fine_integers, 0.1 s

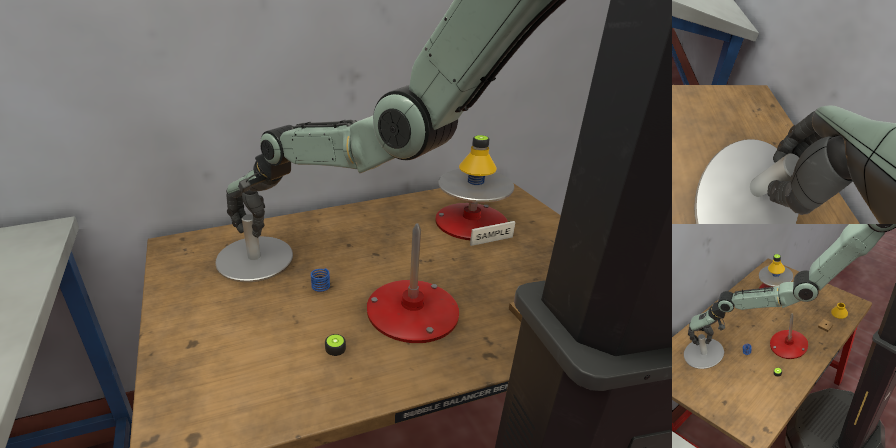R 603 407 93, 0 0 -100, 79 61 0, 23, tips 20 34 148, 31 76 150, 8 76 150, -13 48 77. Base. Camera -399 351 669, 85 -13 -51, -17 -98 -4
60323,40698,9295,-13789,-28213,-49,2304,1986,3360,14835,3071,7585,14971,779,7564,14980,-1341,4836,7673,0,0,0

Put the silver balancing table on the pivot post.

60330,40662,9731,-13853,-28186,-48,804,2179,6018,13956,2886,6270,14582,713,6112,14391,-1340,4835,7339,-1,0,-1
